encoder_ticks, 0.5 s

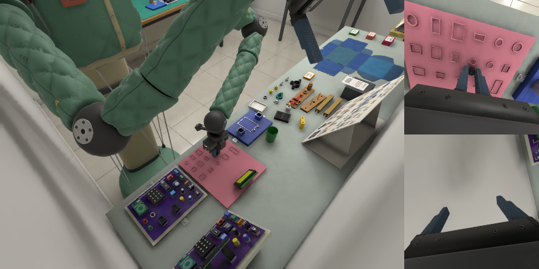R joints 67 -4 -49 93 -4 -116 -41, 863 150 1493, 78 -27 -57, -58 4 -81, 110. L joints 34 47 -78 111 43 -76 72, 523 195 811, 0 0 -100, -9 100 0, 16. Torso joints 945. Camera 982 -190 1649, -53 37 -76, 62 78 -6
2810,2000,1495,3108,2004,725,1583,110,2437,2587,1155,3315,2540,1185,2863,16,945

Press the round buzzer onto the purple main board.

2810,2000,1495,3109,2004,725,1583,110,2453,2581,1168,3353,2556,1139,2881,0,945
